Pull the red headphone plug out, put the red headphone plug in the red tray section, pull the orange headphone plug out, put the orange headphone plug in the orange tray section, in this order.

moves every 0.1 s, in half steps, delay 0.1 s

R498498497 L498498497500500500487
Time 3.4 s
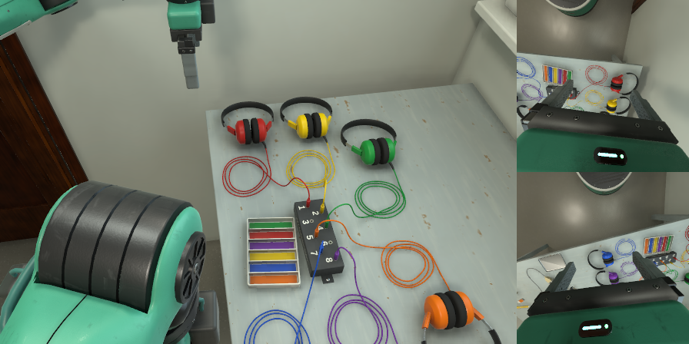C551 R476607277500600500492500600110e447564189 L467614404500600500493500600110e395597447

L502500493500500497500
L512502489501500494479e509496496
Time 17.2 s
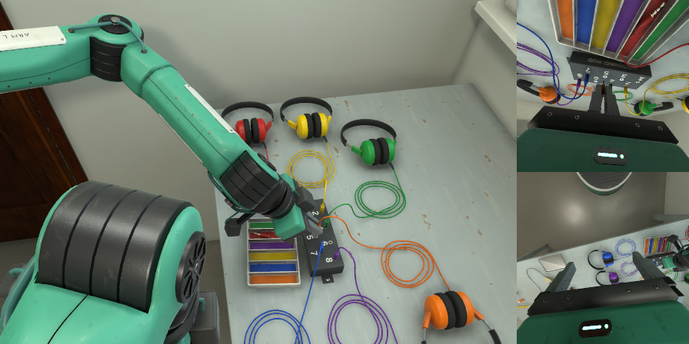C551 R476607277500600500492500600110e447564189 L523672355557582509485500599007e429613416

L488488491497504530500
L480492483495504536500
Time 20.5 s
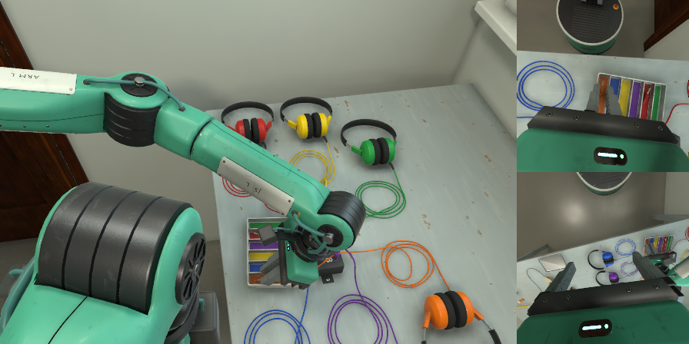C551 R476607277500600500492500600110e447564189 L498683335450586499498500600013e445616378

hold
hold
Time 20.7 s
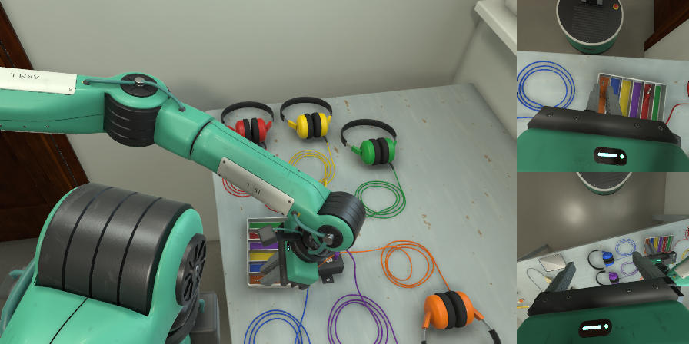C551 R476607277500600500492500600110e447564189 L498683335450586499498500600013e445616378

hold
hold
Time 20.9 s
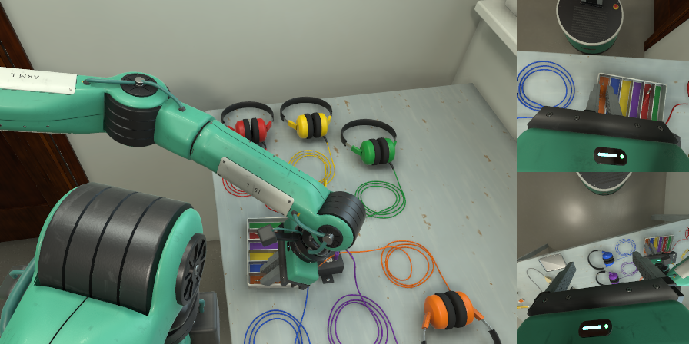C551 R476607277500600500492500600110e447564189 L498683335450586499498500600013e445616378

L497496502
L497490502
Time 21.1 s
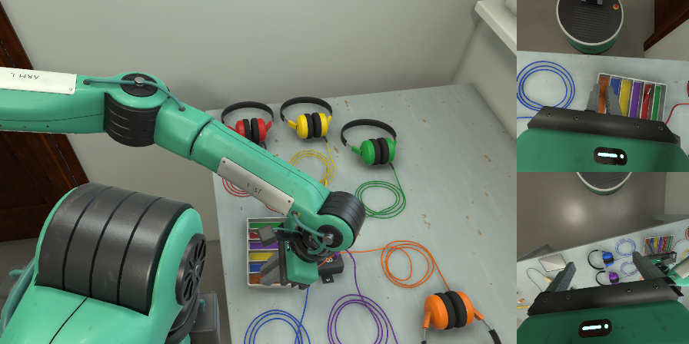C551 R476607277500600500492500600110e447564189 L498683335450586499498500600013e445616378

L497474500
L497458500499500498517
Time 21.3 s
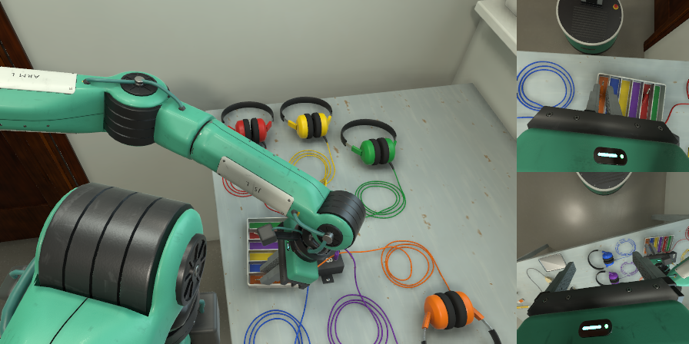C551 R476607277500600500492500600110e447564189 L498682335450586499498500600013e445616379

L498438507499500496500
L496422518500500493540
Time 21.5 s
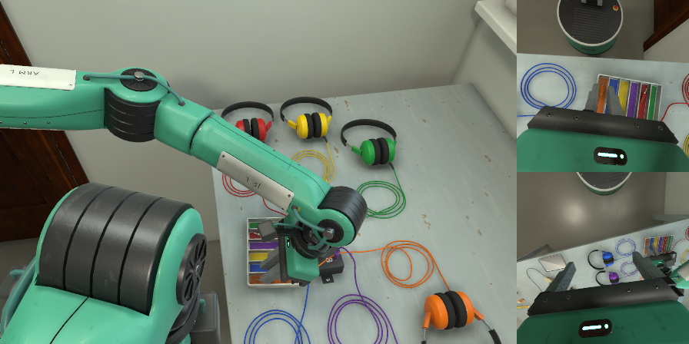C551 R476607277499600500492500600110e447564189 L498677335450587499498500600030e445612382

L497414532500500487540e498438554
L497416540501500484540e492434562
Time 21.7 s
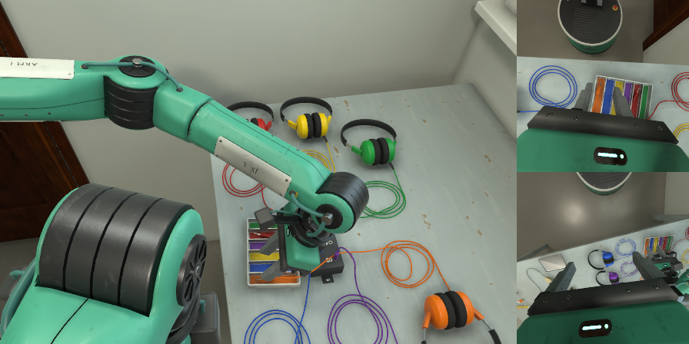C551 R476607277499600500492500600110e447564189 L498671337452588499498500600051e445610385

L497430540499498486540
L497452530500498490500
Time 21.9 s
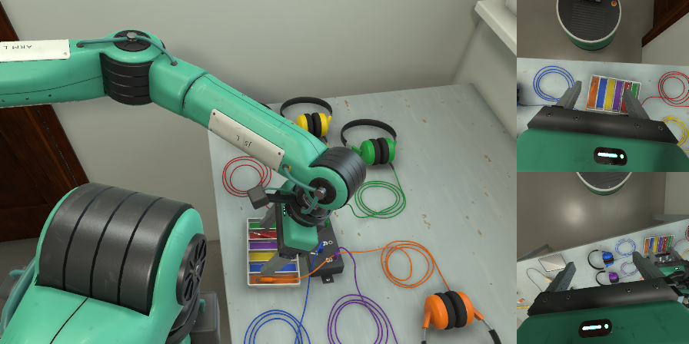C551 R476607277500600500492500600110e447564189 L498662341458591499498500600090e444603392

L498474517501500494500
hold
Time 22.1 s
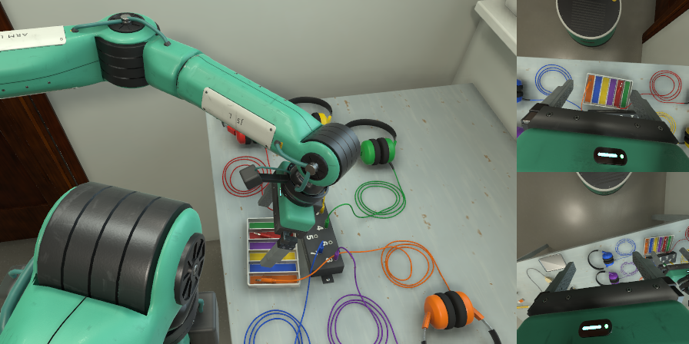C551 R476607277500600500492500600110e447564189 L498657344461592499497500600110e442600397

L498496501
hold
